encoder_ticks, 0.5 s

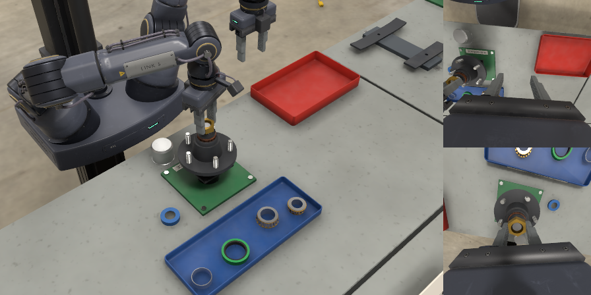R joints -6 54 61 73 -55 96 -132, 464 40 194, 1 0 -100, 30 -95 0, 36. L joints -19 5 -9 91 -19 88 11, 393 248 269, 0 0 -100, 0 100 0, 58. Torso joints 494. Base. Camera 1170 -498 994, -55 45 -70, 64 76 -1
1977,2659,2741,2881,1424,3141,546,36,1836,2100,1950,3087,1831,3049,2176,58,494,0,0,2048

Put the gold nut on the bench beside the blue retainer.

2058,2572,2726,2900,1473,3149,675,0,1836,2101,1950,3085,1831,3051,2176,58,493,0,0,2048
